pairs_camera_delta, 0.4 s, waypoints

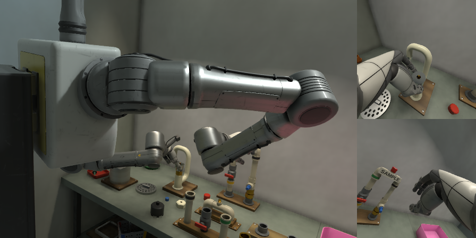R 251 137 1011, 46 71 54, 69 -66 28, 37, tips 14 24 134, 26 77 136, 7 77 135, -11 44 71. L 3 219 1270, 53 79 32, 20 25 -95, 21, tips 14 -24 134, 17 -73 135, 7 -48 67, -12 -47 60. Base. Camera 633, 9 -97 -23

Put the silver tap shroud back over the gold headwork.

R: position x=+0 y=+0 z=-1 rotation rx=-0.3 ry=-0.1 rz=+0.3 grip=+1 thumb thumb_x=+0 thumb_y=+0 thumb_z=+0 index index_x=+1 index_y=+1 index_z=+0 ring ring_x=+0 ring_y=+0 ring_z=+0 | L: position x=-1 y=+10 z=+2 grip=-15 thumb thumb_x=+2 thumb_y=-18 thumb_z=-4 index index_x=+1 index_y=+16 index_z=-4 middle middle_x=+0 middle_y=+0 middle_z=+0 ring ring_x=+0 ring_y=+0 ring_z=+0 | base forward=+0 left=+1 turn_left=+0.0
